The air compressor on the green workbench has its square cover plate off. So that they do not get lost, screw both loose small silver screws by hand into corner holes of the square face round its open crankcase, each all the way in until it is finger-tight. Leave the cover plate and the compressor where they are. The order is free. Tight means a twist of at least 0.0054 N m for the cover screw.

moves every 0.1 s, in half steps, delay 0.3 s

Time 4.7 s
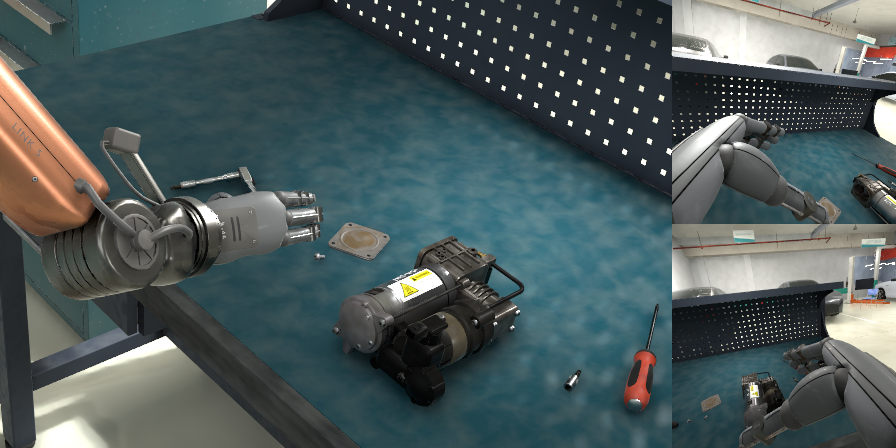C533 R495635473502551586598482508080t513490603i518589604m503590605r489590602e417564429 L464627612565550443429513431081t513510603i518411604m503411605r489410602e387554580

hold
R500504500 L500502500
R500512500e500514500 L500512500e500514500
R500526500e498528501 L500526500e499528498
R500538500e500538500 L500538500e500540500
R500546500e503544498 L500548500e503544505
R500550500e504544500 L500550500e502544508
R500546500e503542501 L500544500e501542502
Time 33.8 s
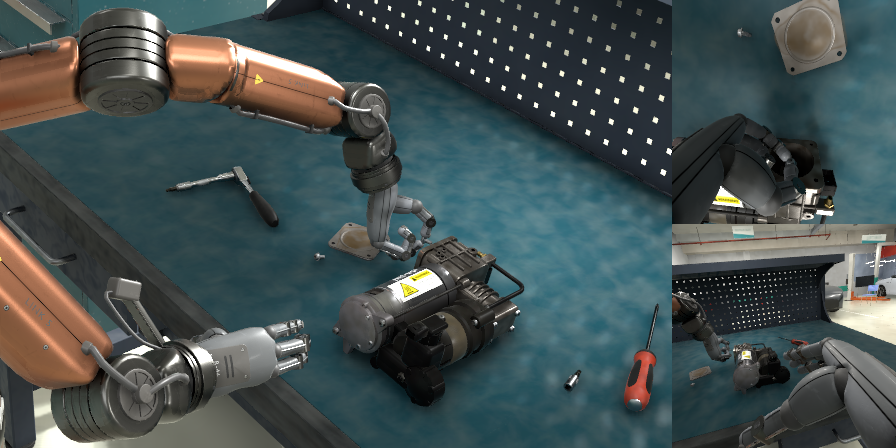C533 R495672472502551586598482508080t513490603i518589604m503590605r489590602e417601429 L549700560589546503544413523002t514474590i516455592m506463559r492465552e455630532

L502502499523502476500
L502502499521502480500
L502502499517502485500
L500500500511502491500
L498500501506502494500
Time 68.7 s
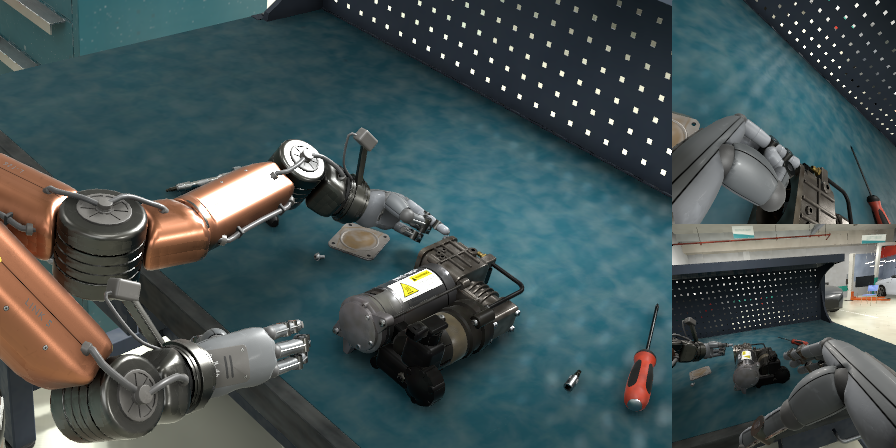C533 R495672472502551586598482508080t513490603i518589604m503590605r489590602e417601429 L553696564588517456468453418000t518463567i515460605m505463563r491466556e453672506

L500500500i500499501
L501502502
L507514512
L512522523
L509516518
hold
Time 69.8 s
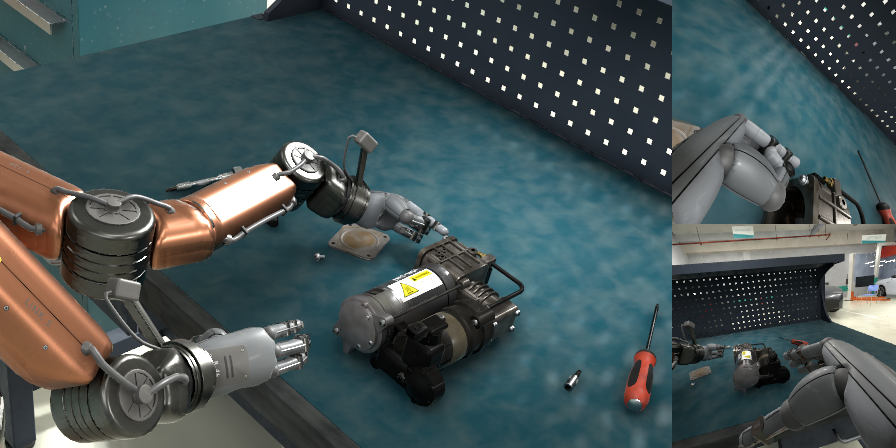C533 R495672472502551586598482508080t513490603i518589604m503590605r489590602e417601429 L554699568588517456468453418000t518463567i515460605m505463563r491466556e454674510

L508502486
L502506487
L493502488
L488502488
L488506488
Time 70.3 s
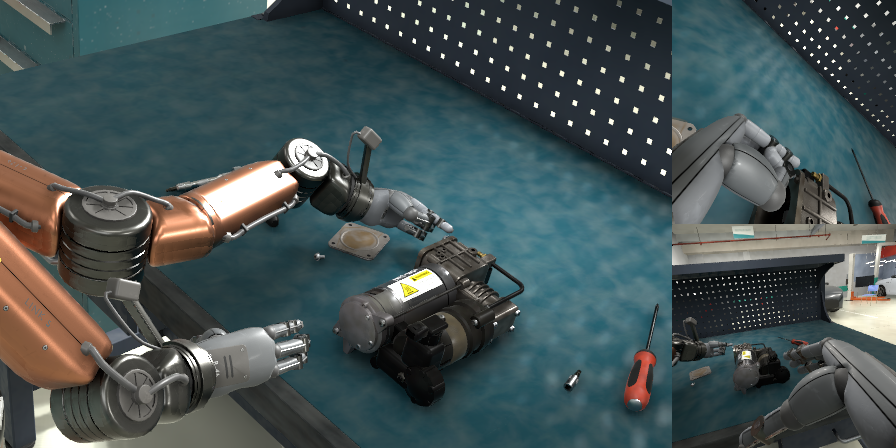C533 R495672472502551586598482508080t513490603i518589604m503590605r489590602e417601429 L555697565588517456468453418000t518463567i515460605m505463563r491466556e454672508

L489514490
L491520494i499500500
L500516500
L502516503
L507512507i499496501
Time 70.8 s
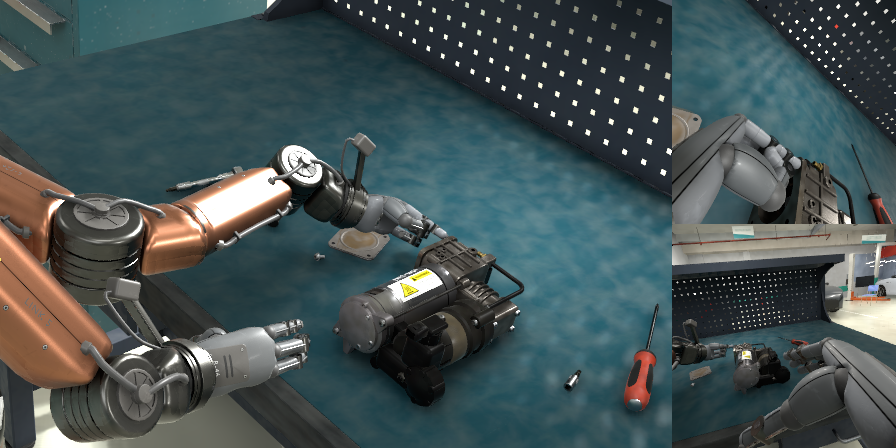C533 R495672472502551586598482508080t513490603i518589604m503590605r489590602e418601429 L553698562588517456468453418000t518463567i515462604m505463563r491466556e452674505

L511506510i499496501
L512498512i499497501
L511492510
L509488506i499497501
L505488504
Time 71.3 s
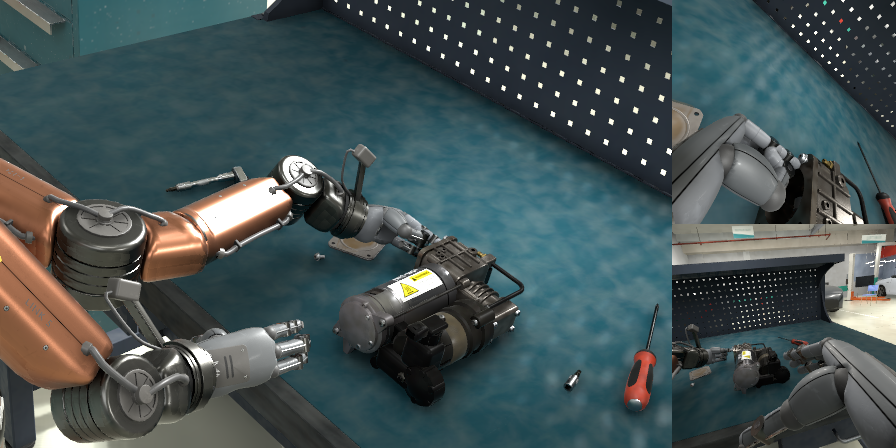C533 R495672472502551586598482508080t513490603i518589604m503590605r489590602e417601429 L554702563588518456468453418000t518463567i515461604m505463563r491466556e452676507

L500486500i500501500
L498486497i500502499
L493488493
L489490490
L488498488i501503499
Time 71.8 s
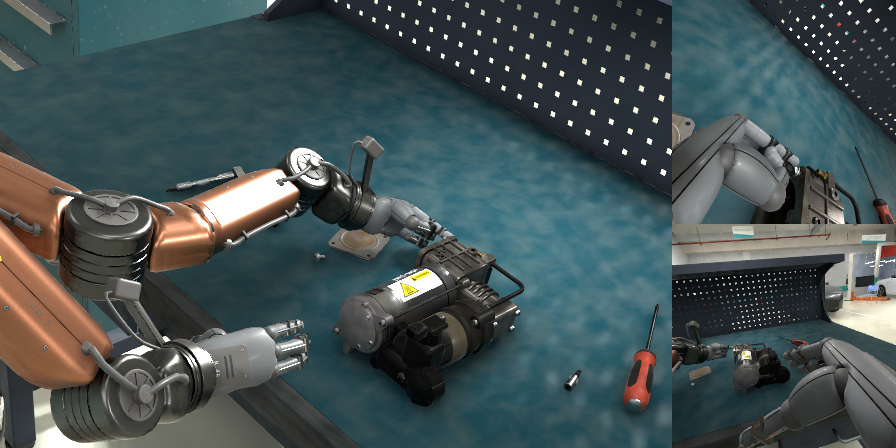C533 R495672472502551586598482508080t513490603i518589604m503590605r489590602e417601429 L556699565588518456468453418000t518463567i514458605m505463563r491466556e454674509

L490504487i501504499
L491514489
L489520490i500507498
L493526493
L497530495
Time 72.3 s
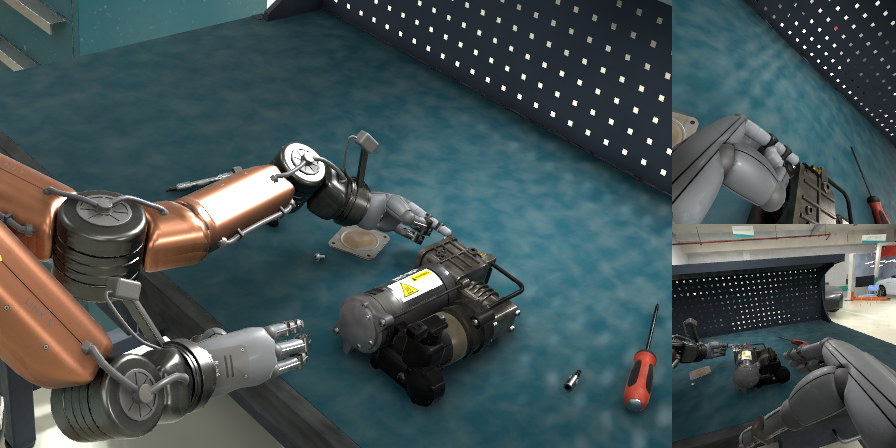C533 R495672473502551586598482508080t513490603i518589604m503590605r489590602e418601429 L554697563588517456468453418000t518463567i515455606m505463563r491466556e452673506

L499532498i500508497
L505528497i500507497
R502500499 L515504502
L512494509i500503499
L510486508i500502500
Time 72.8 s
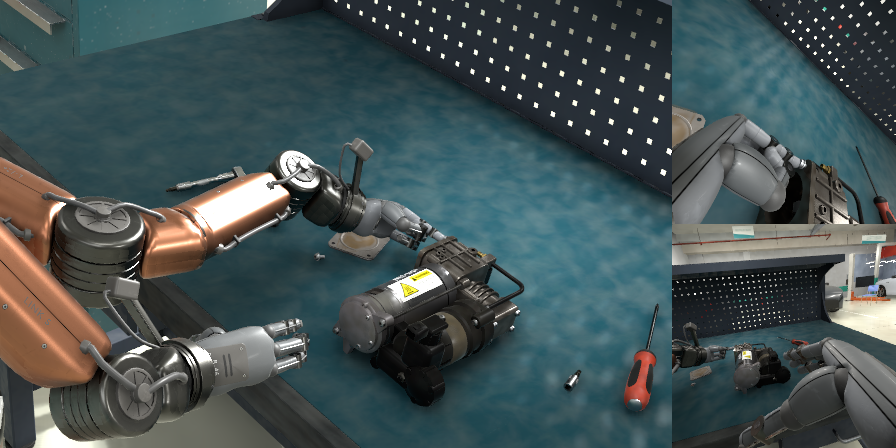C533 R495672473502551586598482508080t513490603i518589604m503590605r489590602e417601429 L553701564588517456468453418000t518463567i515462604m505463563r491466556e452675506

R500498500 L508482505
L502484499i500502499
L496484493i500502499
L493488488
L490492487
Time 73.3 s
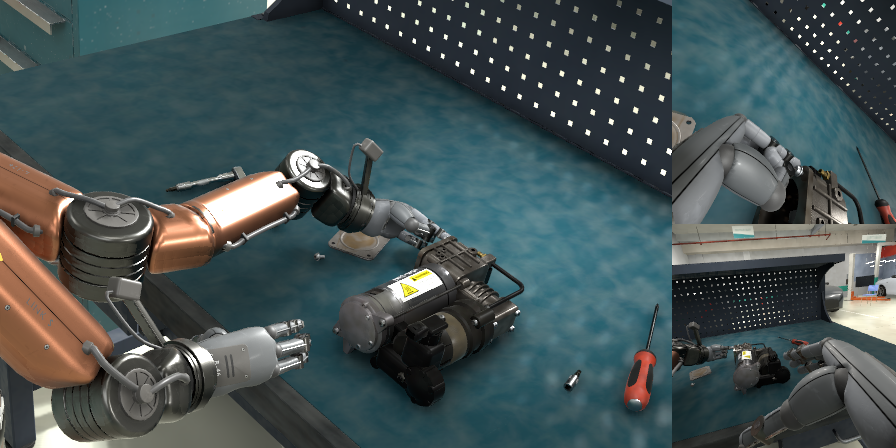C533 R495672473502551586598482508080t513490603i518589604m503590605r489590602e418601429 L556700565588517456468453418000t518463567i515462604m505463563r491466556e454674509

L488500488i499498501
L489506490
L491512494
L493514497i499499500
L497514499
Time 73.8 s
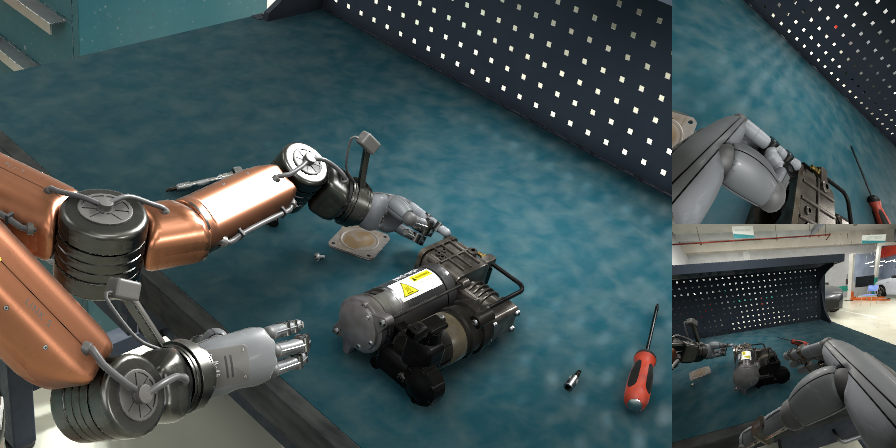C533 R495672472502551586598482508080t513490603i518589604m503590605r489590602e417601429 L554697563588517456468453418000t518463567i515464603m505463563r491466556e452673506

L502514503i499499500
L507512507
L509506511i499498501
L510500513i499497501
L511494510
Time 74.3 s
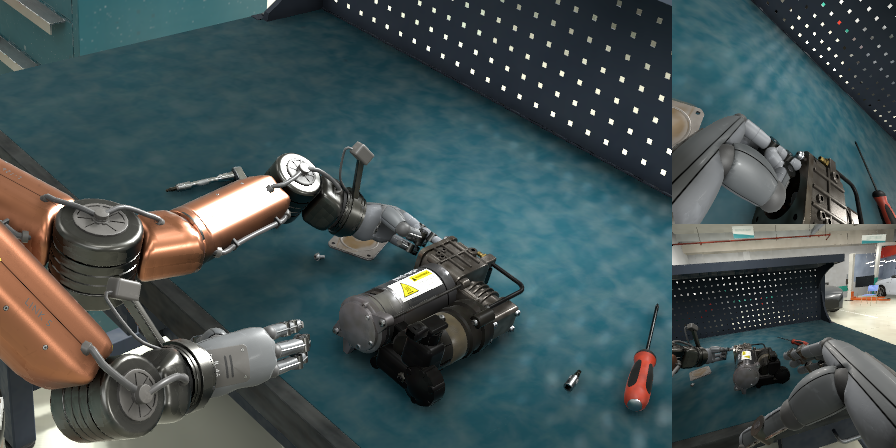C533 R495672472502551586598482508080t513490603i518589604m503590605r489590602e417601429 L553701562588518456468453418000t518463567i515463603m505463563r491466556e452675505

L509488506i499497501
L507484503i499497501
L502484499i499497501
L498486497
L493488493
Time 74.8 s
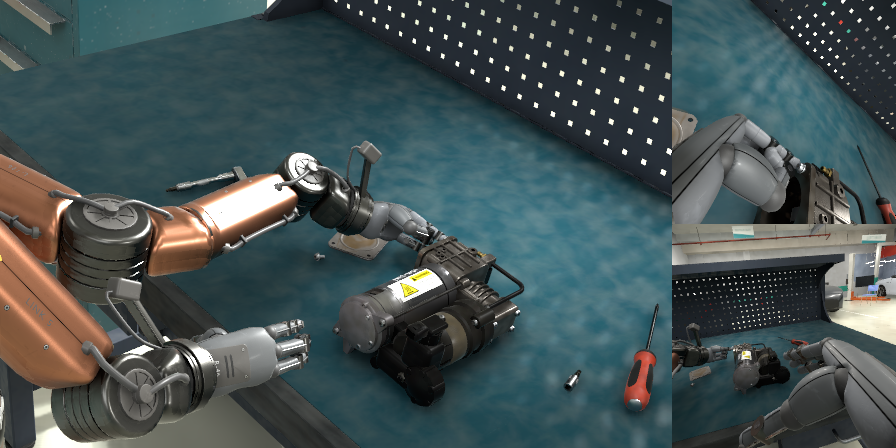C533 R495672472502551586598482508080t513490603i518589604m503590605r489590602e417601429 L556701565588517456468453418000t518463567i515460604m505463563r491466556e453675508

L489492490i500501500
L488498488
L490504487
L490512487i500506498
L491520489i500507498
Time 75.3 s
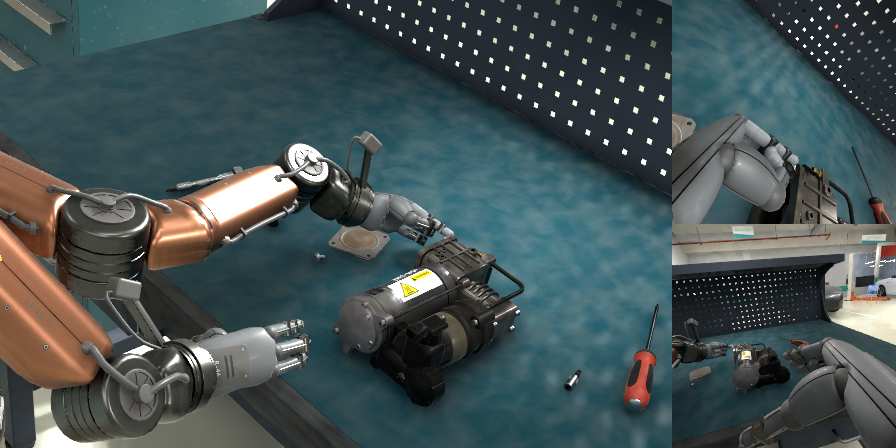C533 R495672472502551586598482508080t513490603i518589604m503590605r489590602e417601429 L555698564588517456468453418000t518463567i514455606m505463563r491466556e453673507

R500500500 L493526493i500509497
L495532496i501510497
L504526495i501508497
L513508502i501505498
L511500510i500501500
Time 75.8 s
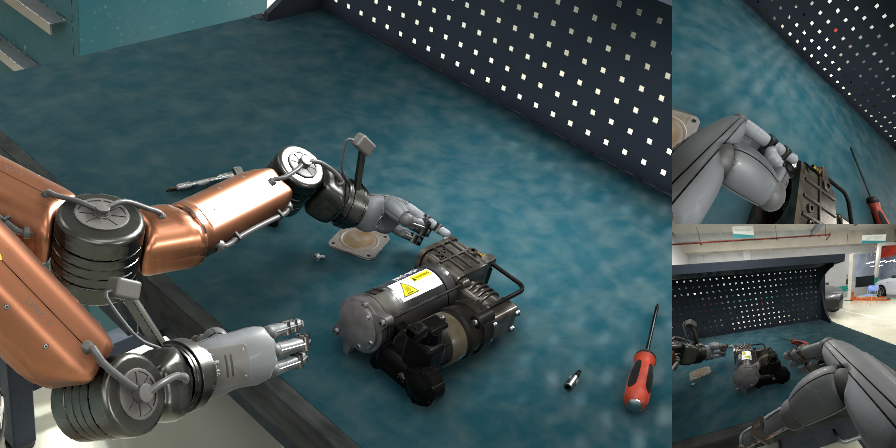C533 R495672473502551586598482508080t513490603i518589604m503590605r489590602e418601429 L553698564589517457468454417000t518463567i514455606m505463563r491466556e452674506

R498500501 L511494510
L510486508i499498501
L508482505i499500500
L502484499
R498498501 L499484494
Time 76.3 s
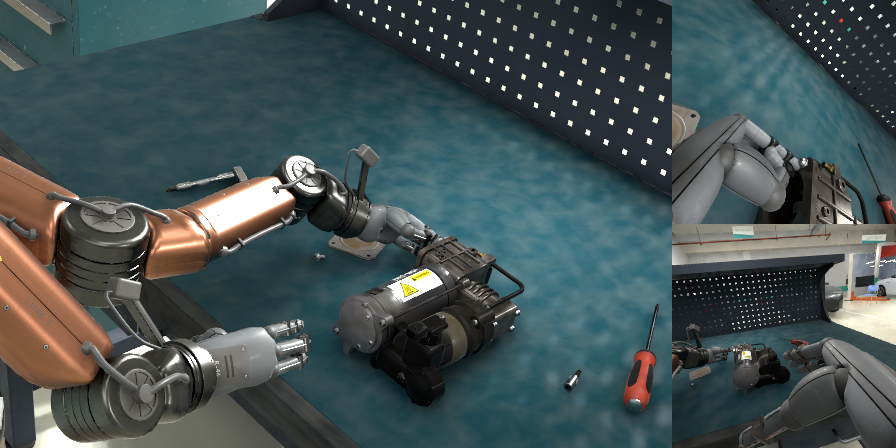C533 R495672472502551586598482508080t513490603i518589604m503590605r489590602e417601429 L555702564588518456468453418000t518463567i515462604m505463563r491466556e453675508

L495486491
L489488490
L485492498
L483494506
L488496507i500499500
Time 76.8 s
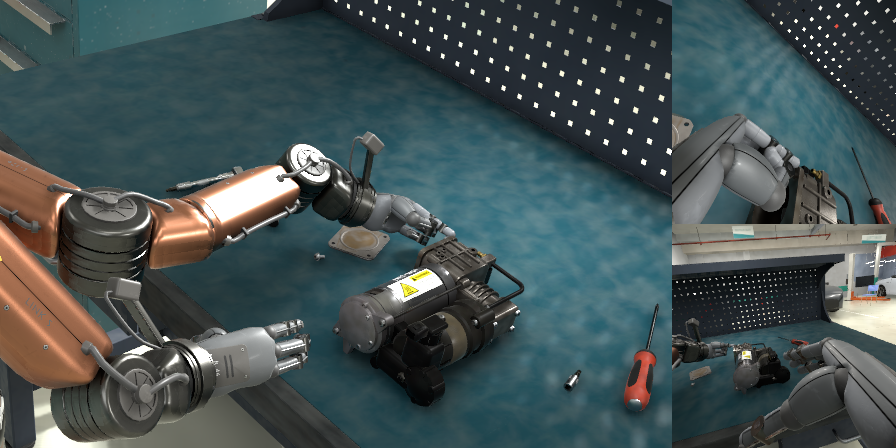C533 R495672473502551586598482508080t513490603i518589604m503590605r489590602e417601429 L556698564588517456468453418000t518463567i514460605m505463563r491466556e453672508

hold
hold
L507514515
L513524525
L510518517
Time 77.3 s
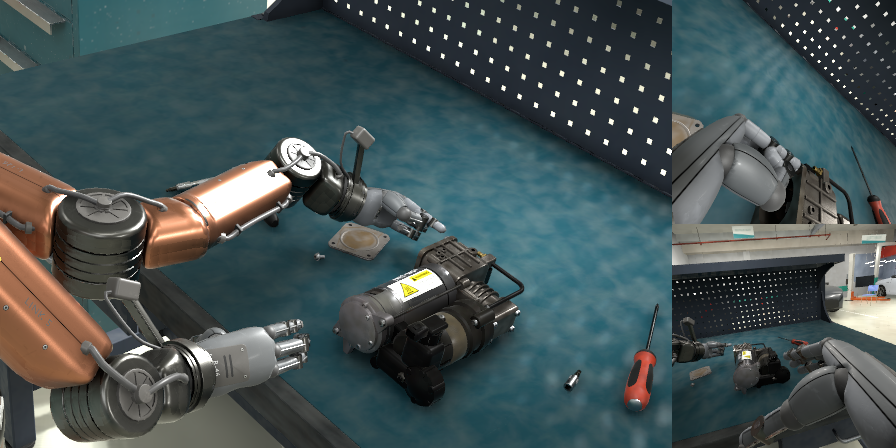C533 R495672473502551586598482508080t513490603i518589604m503590605r489590602e417601429 L553696564588517456468453418000t518463567i515462604m505463563r491466556e452672506

L503504505
hold
hold
L500488496
L500476488
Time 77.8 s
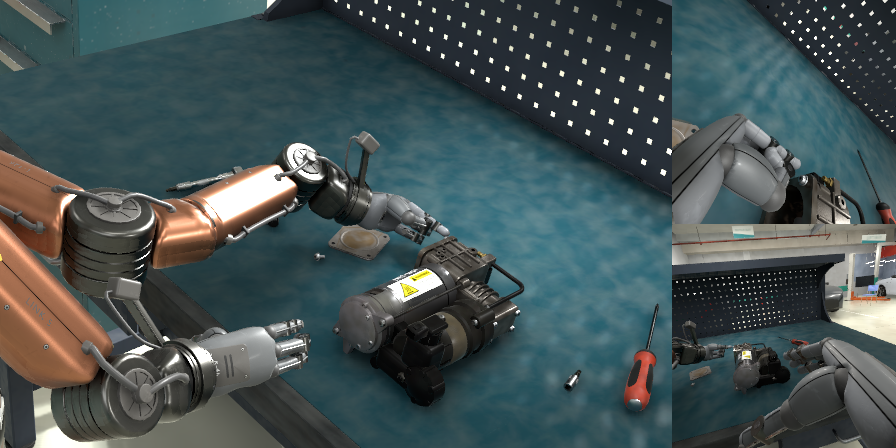C533 R495672473502551586598482508080t513490603i518589604m503590605r489590602e417601429 L555700567588517456468453418000t518463567i515462604m505463563r491466556e454674510

L503484486
L508500486
L503506486
L493502488
L488502488
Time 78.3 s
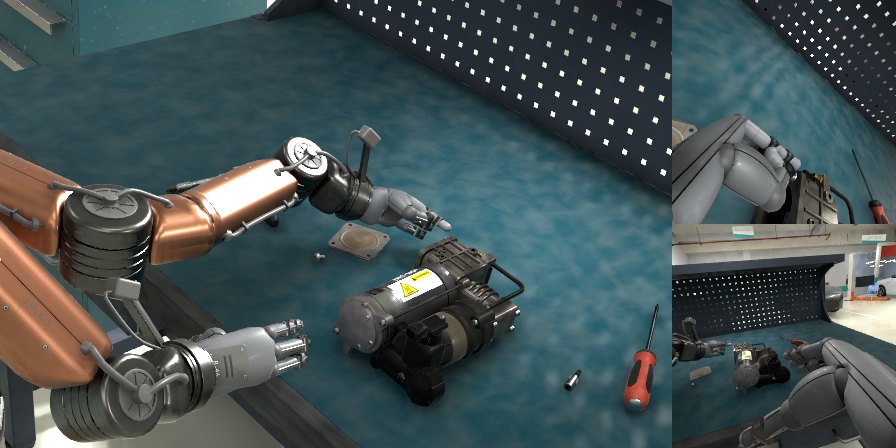C533 R495672472502551586598482508080t513490603i518589604m503590605r489590602e417601429 L555697566588517456468453418000t518463567i515462604m505463563r491466556e454672508

L488506488
L490512492i499496501
L493514497i499495502
L497514499
L502514503
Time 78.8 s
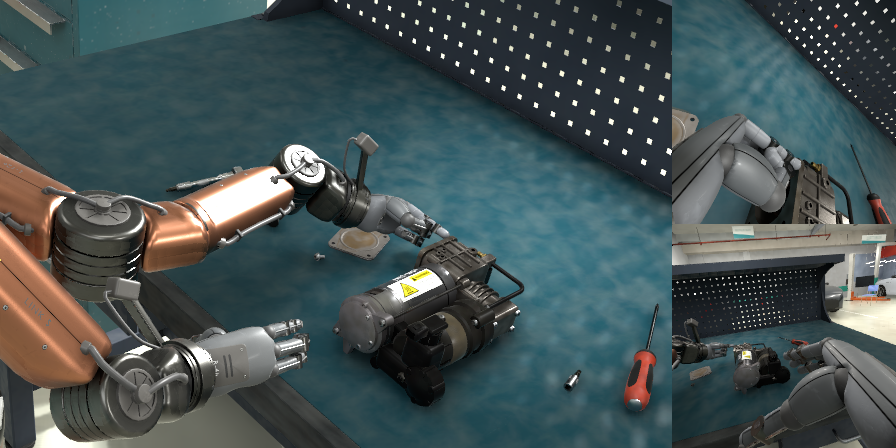C533 R495672473502551586598482508080t513490603i518589604m503590605r489590602e417601429 L554698562588517456468453418000t518463567i515463604m505463563r491466556e452673505

L508512509i499496501
L511508510i499497501
L511500510
L511494510i500498500
L509490506i500501500
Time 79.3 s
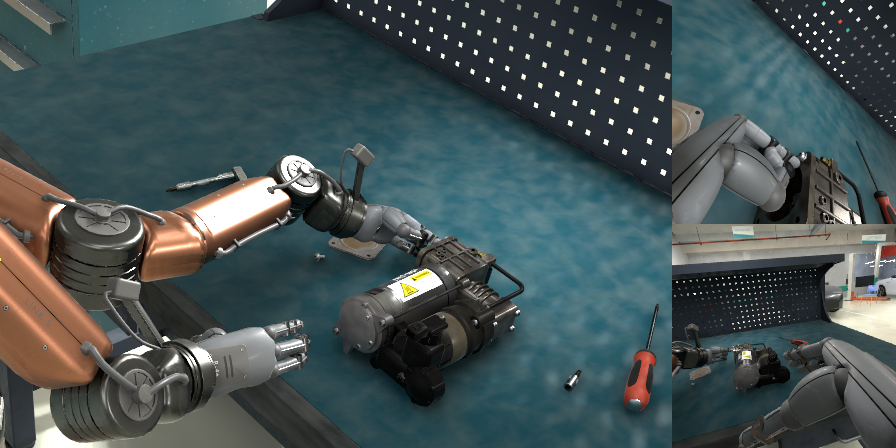C533 R495672473502551586598482508080t513490603i518589604m503590605r489590602e417601429 L553702562588518456468453418000t518463567i514460605m505463563r491466556e452675506

L505486504
L503484501i500502499
L498484497i500501500
L493488493
L491492489i500499500
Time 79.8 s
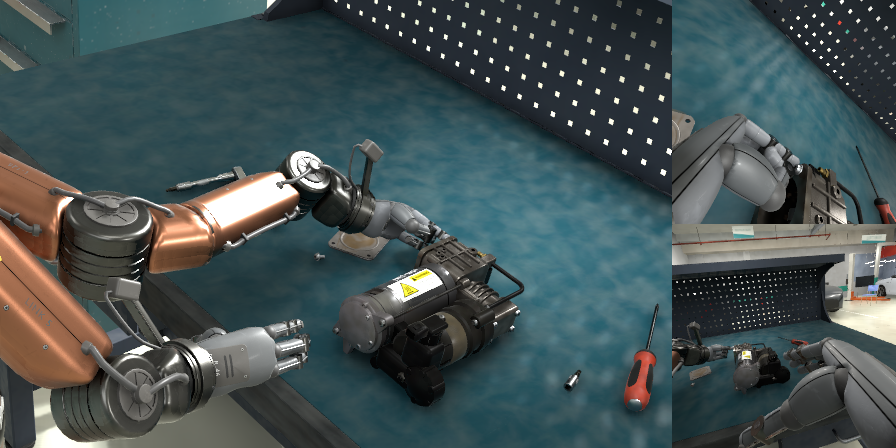C533 R495672473502551586598482508080t513490603i518589604m503590605r489590602e417601429 L556700565588518456468453418000t518463567i514458605m505463563r491466556e454674509

L488498488i500503499e491508485
L487504487i501505498
L491512489i501508498
L492520491
L493524493i501511497
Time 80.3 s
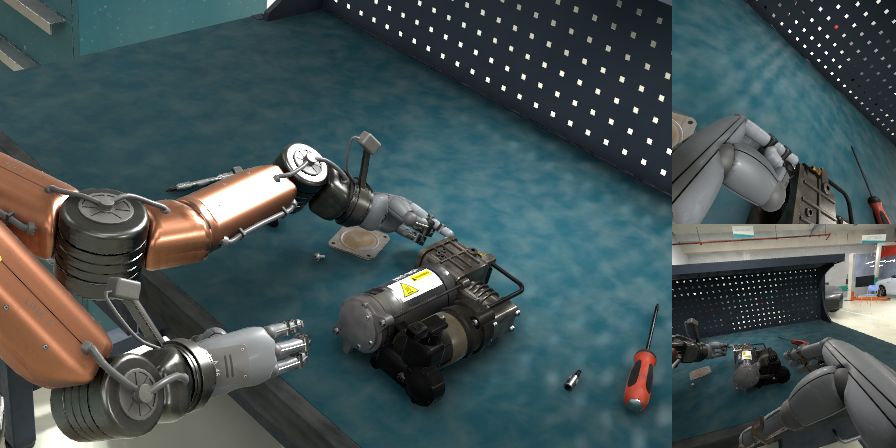C533 R495672473502551586598482508080t513490603i518589604m503590605r489590602e417601429 L554697563588517456468453418000t518463567i514455606m505463563r491466556e453673506

L494530494i501510497
R502500499 L505520497
L513508502i500503499
L511500510i500502499
R498500501 L511494510
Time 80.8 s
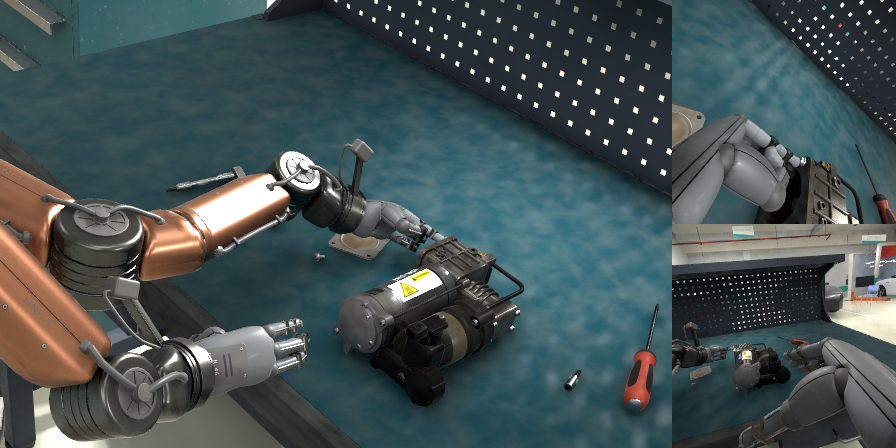C533 R495672473502551586598482508080t513490603i518589604m503590605r489590602e417601429 L553701563588517456468453418000t518463567i515461604m505463563r491466556e452676505

R499500498 L510488508i499500500
L508482505
L503482498i500501500
L500484496i500501499
L495486491
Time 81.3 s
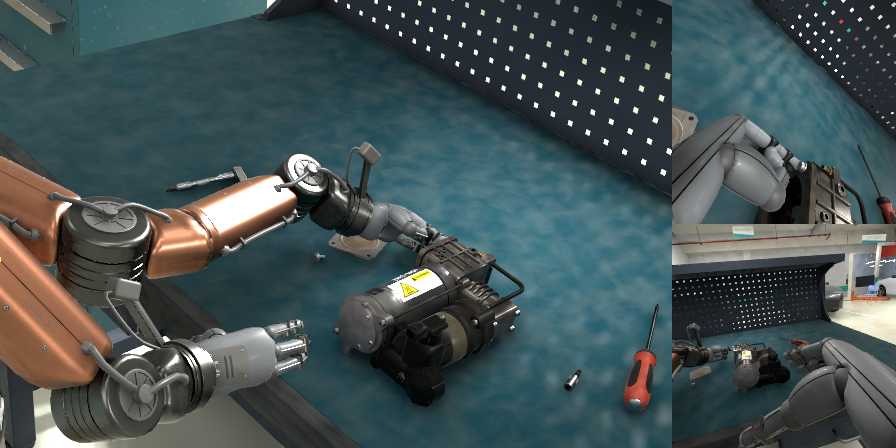C533 R495672473502551586598482508080t513490603i518589604m503590605r489590602e417601429 L555701565588518456468453418000t518463567i515462604m505463563r491466556e453675508

L491492489i500501500
R500498500 L488500488i500501500
L487506489
L489514493i499499500
L493514497i499498501
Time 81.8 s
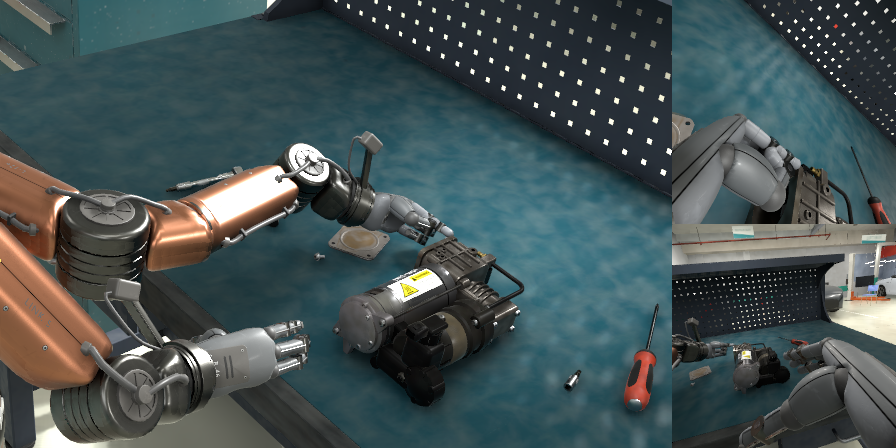C533 R495672472502551586598482508080t513490603i518589604m503590605r489590602e417601429 L555697564588517456468453418000t518463567i515462604m505463563r491466556e453673507

L497514499
L502514503i499496502
L507512507
L509506511i499496501
R498500501 L509500511
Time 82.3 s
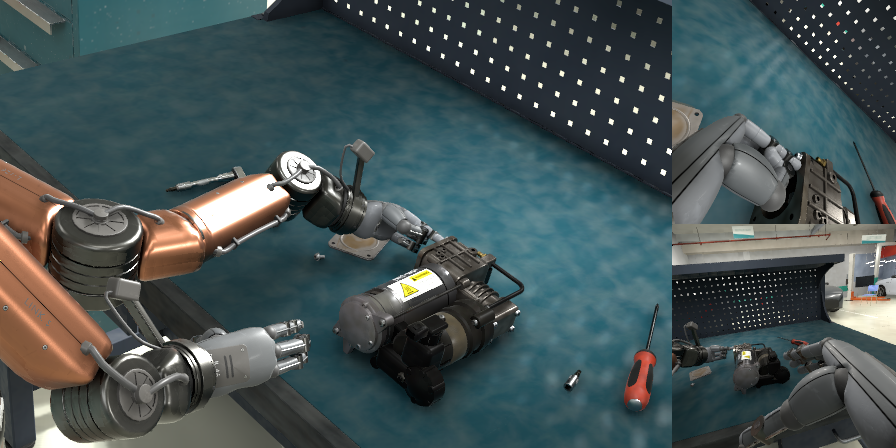C533 R495672472502551586598482508080t513490603i518589604m503590605r489590602e417601429 L553700562588517456468453418000t518463567i515463603m505463563r491466556e451675505

L510494508i499496501
L509490506
L505486504i499496501
L502486499
L500486496
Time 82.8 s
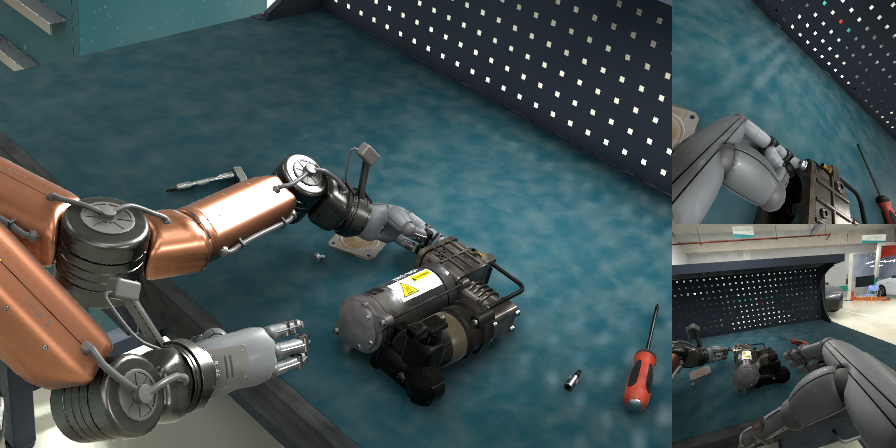C533 R495672473502551586598482508080t513490603i518589604m503590605r489590602e417601429 L555702564588517456468453418000t518463567i515460604m505463563r491466556e453676508

L495488491
L489490490
L488498488
L488504488
L491512489i500499500
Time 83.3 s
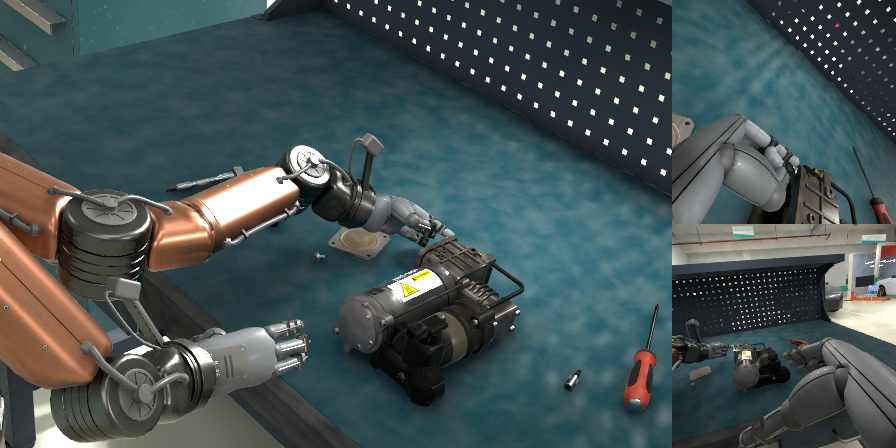C533 R495672473502551586598482508080t513490603i518589604m503590605r489590602e417601429 L556698564588517456468453418000t518463567i514457605m505463563r491466556e453673508

L490522492i499501500
L494526494
L503518501i499498501
L508516505i499496501
L511510507
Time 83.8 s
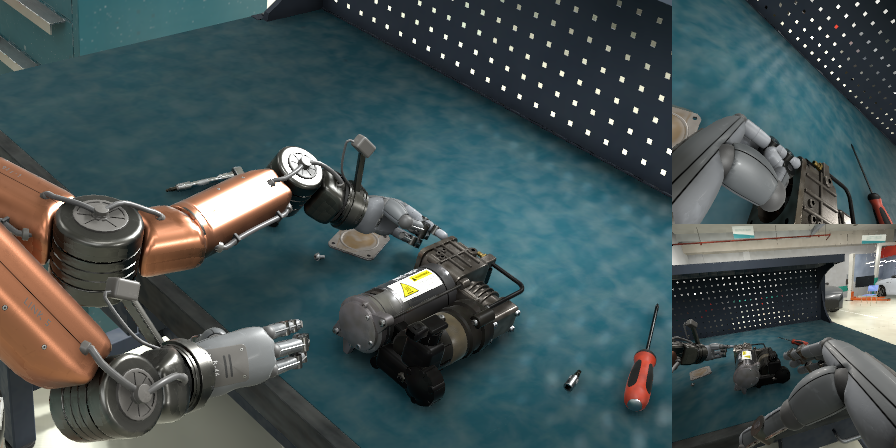C533 R495672472502551586598482508080t513490603i518589604m503590605r489590602e417601429 L553699562588517456468453418000t518463567i515462604m505463563r491466556e452674505

L511502510i499497501
L511494510
L509490506i499497501
L505488504
L500486500
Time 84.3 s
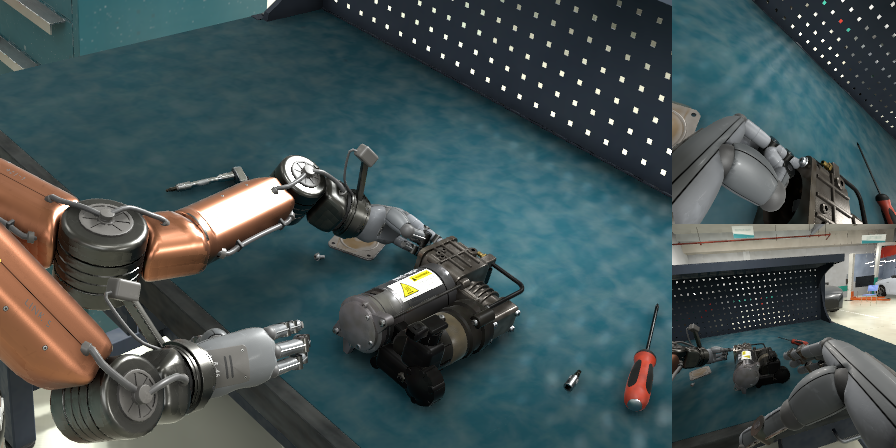C533 R495672472502551586598482508080t513490603i518589604m503590605r489590602e417601429 L555702563588517456468453418000t518463567i515460604m505463563r491466556e453676507

L498486497i500501500
L494486494i500502499
L491488494
L486488497i500502499
L485492502i501503499
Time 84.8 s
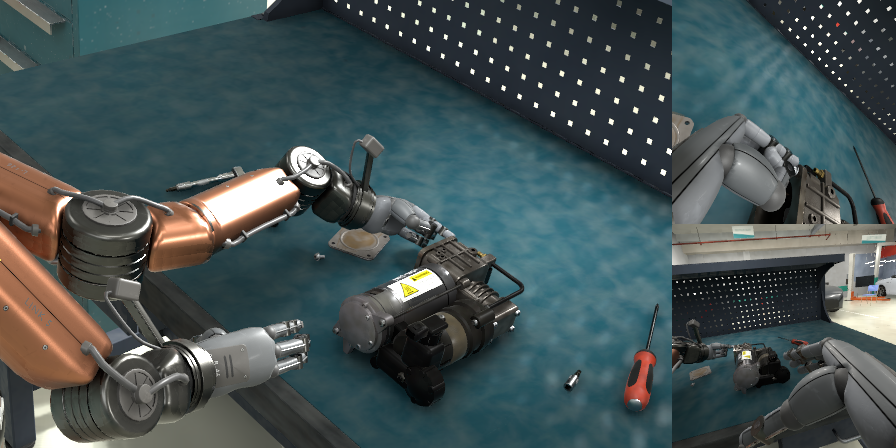C533 R495672473502551586598482508080t513490603i518589604m503590605r489590602e417601429 L556699564588517456468453418000t518463567i514457606m505463563r491466556e453673508

L489496505
Li500501500
hold
hold
L508512514
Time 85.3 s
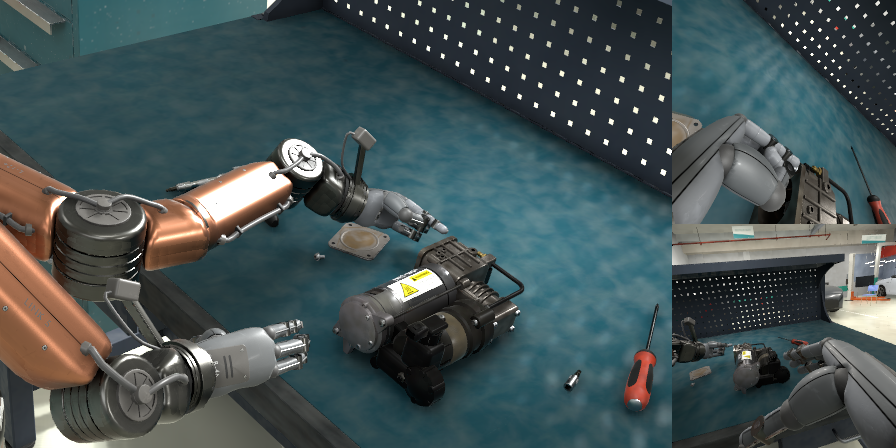C533 R495672472502551586598482508080t513490603i518589604m503590605r489590602e417601429 L553696564588517456468453418000t518463567i515460604m505463563r491466556e452672506

L515524524
L509518518
L501506506
hold
hold
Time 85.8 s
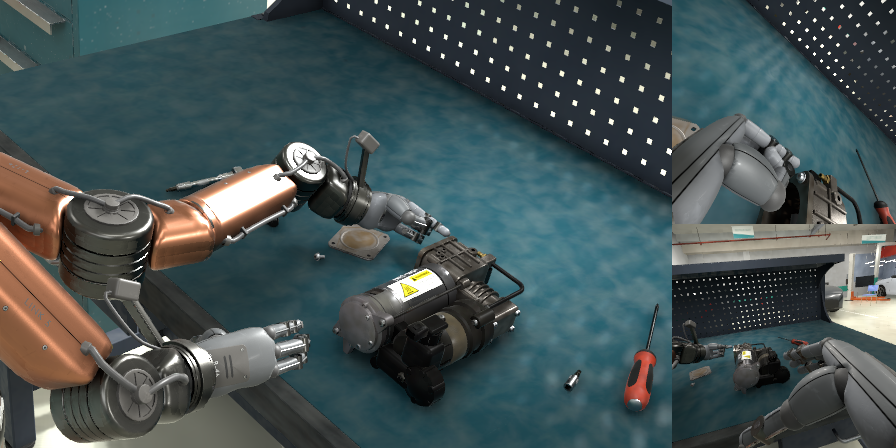C533 R495672473502551586598482508080t513490603i518589604m503590605r489590602e417601429 L555700567588518456468453418000t518463567i514460605m505463563r491466556e454674509

L500484493
L500474488
L503484486
L506502487
L502506487
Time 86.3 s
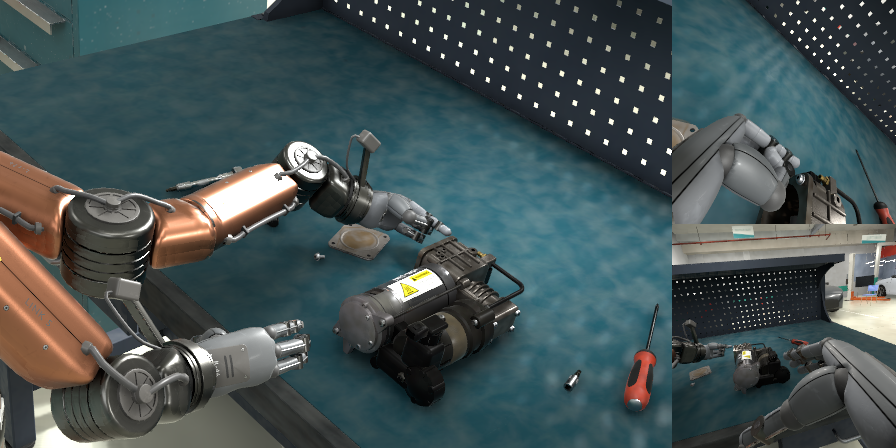C533 R495672473502551586598482508080t513490603i518589604m503590605r489590602e417601429 L555698566588517456468453418000t518463567i514460605m505463563r491466556e454674509

L493502488
L489502490
L489506490
L489514490
L490520492i500503499
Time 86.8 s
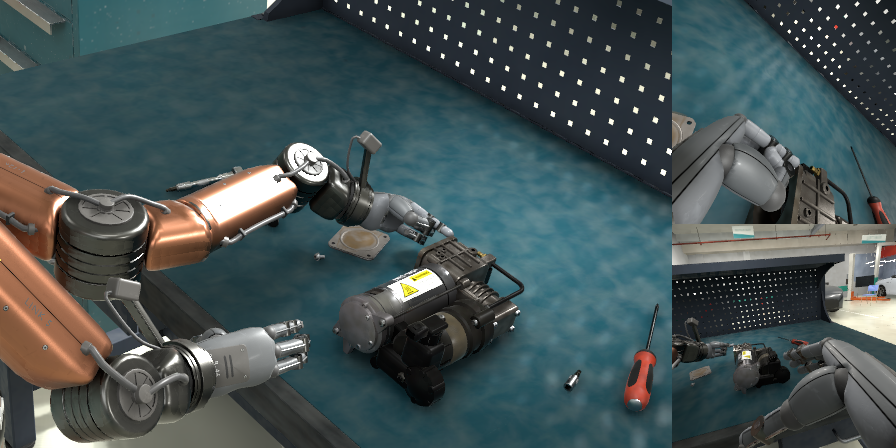C533 R495672473502551586598482508080t513490603i518589604m503590605r489590602e417601429 L555697563588517456468453418000t518463567i514458605m505463563r491466556e453673507

L492526495
R500500500 L495528499
L501526497i499505499
L510510501i500505498
L511500507
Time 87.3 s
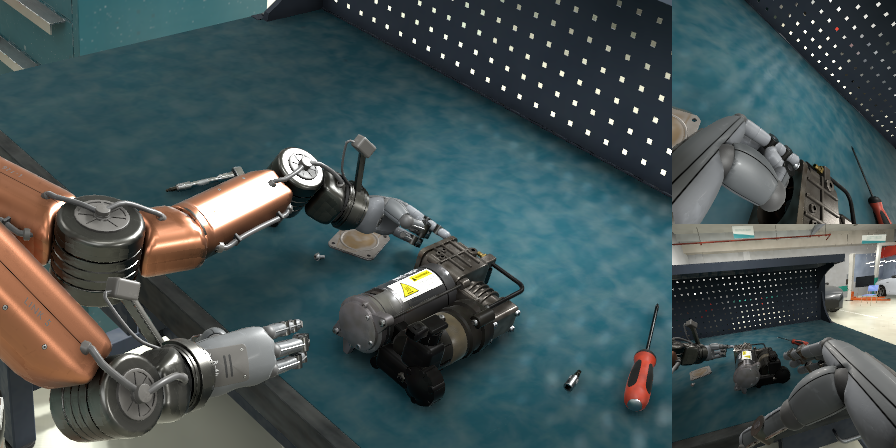C533 R495672473502551586598482508080t513490603i518589604m503590605r489590602e417601429 L553700563588517456468453417000t518463567i515457605m505463563r491466556e452674506

L511494510
R500498500 L509488506i499499500
R499498498 L507484503
L502484499i500501500
L497486495i500501500
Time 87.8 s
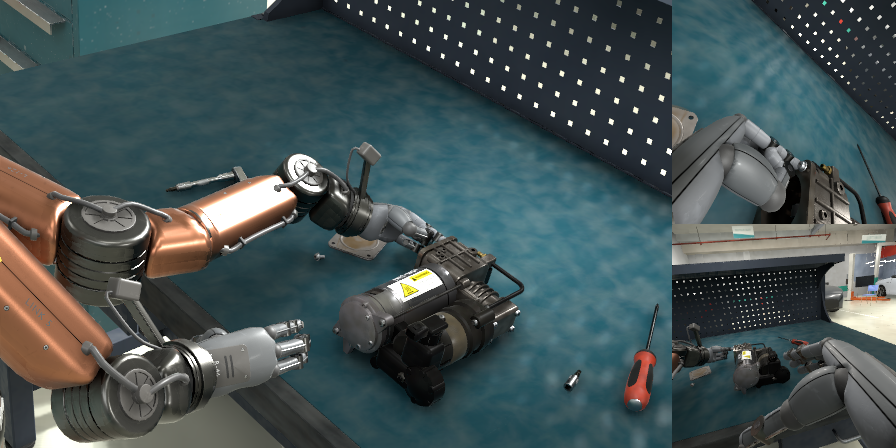C533 R495672473502551586598482508080t513490603i518589604m503590605r489590602e417601429 L555702564588518456468453418000t518463567i515462604m505463563r491466556e453675508

L492488491
L491492489
L489500490
L489508490
L490514492
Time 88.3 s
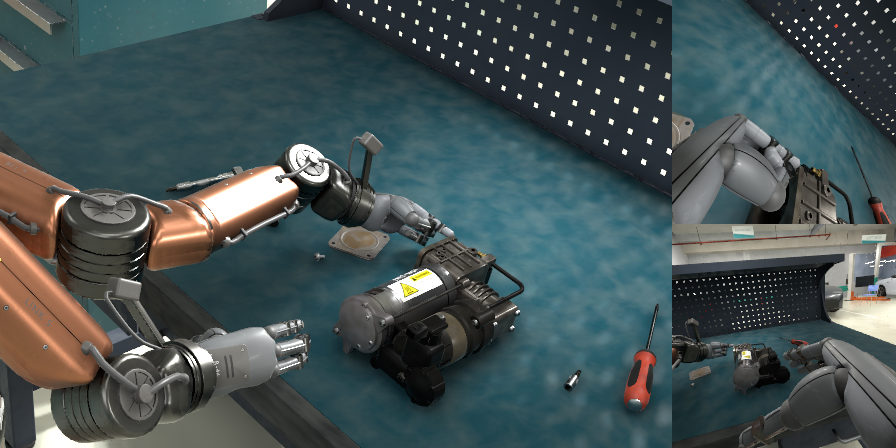C533 R495672472502551586598482508080t513490603i518589604m503590605r489590602e417601429 L555698564588517456468453418000t518463567i514460605m505463563r491466556e453673507

L493514497
L497514499
L501514502
L504512507i499497501
L509508511
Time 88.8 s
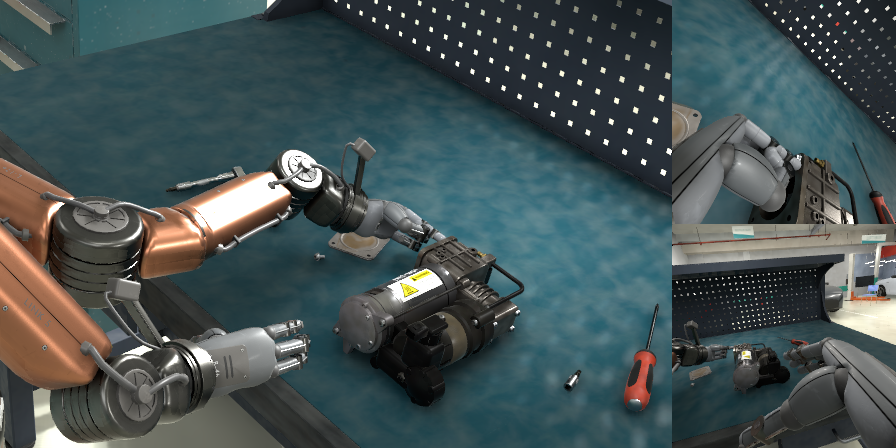C533 R495672472502551586598482508080t513490603i518589604m503590605r489590602e417601429 L553699562588517456468453418000t518463567i515463603m505463563r491466556e452674505

L511500510i499497501
L511494510
L509488506i499497501
L505486504
L500486500
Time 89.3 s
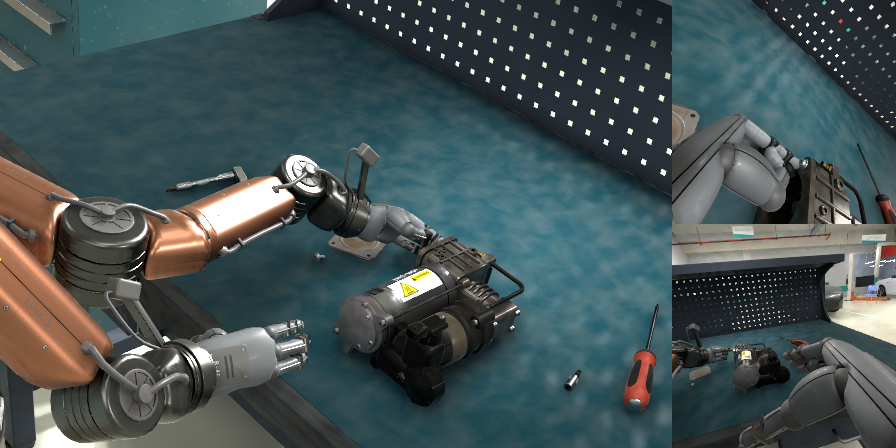C533 R495672472502551586598482508080t513490603i518589604m503590605r489590602e417601429 L555702564588518456468453418000t518463567i515460604m505463563r491466556e453675507

L498488497
L496490493i500501500
L492492491i500502499
L489496490i500503499
L489504490i500502499
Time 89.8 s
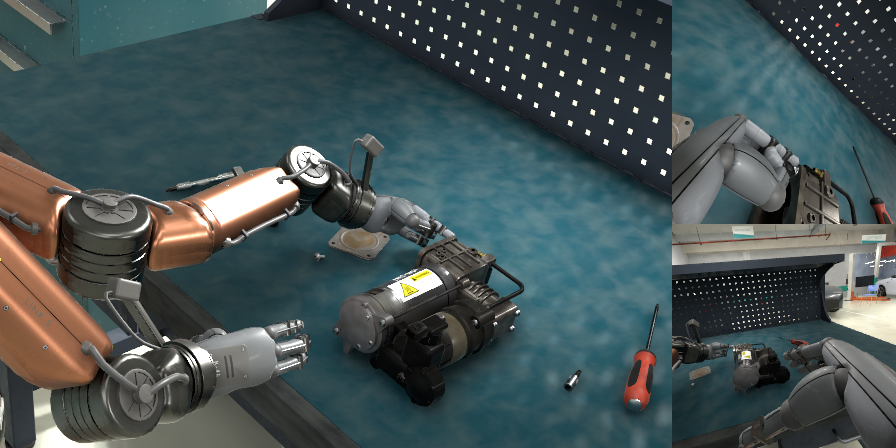C533 R495672472502551586598482508080t513490603i518589604m503590605r489590602e417601429 L556698564588517456468453418000t518463567i514457605m505463563r491466556e453673508

R500500500 L489512490i500503499
L490520492i500504499
L492524495499500503500
L496530498
L503518498i501506498
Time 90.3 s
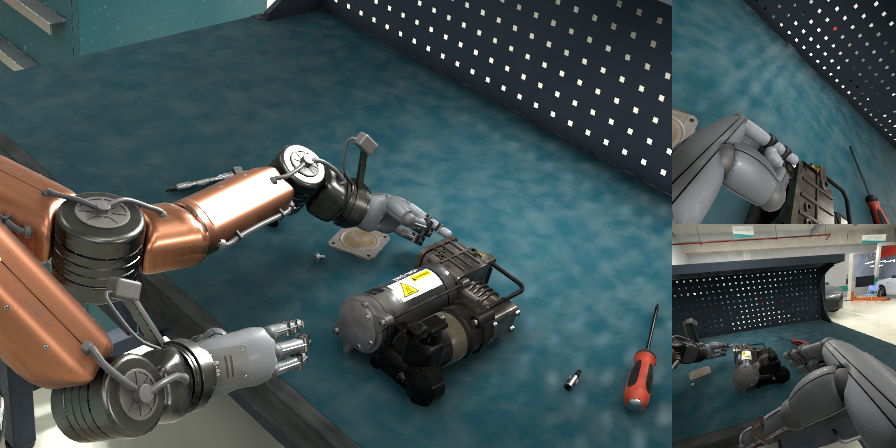C533 R495672473502551586598482508080t513490603i518589604m503590605r489590602e417601429 L554697563589516456468454417000t518463567i514455606m505463563r491466556e452673506

L509508504i501505498
L511500510i500503499
L511494510i500502499
L509488506i500501500
L504486502i500501500
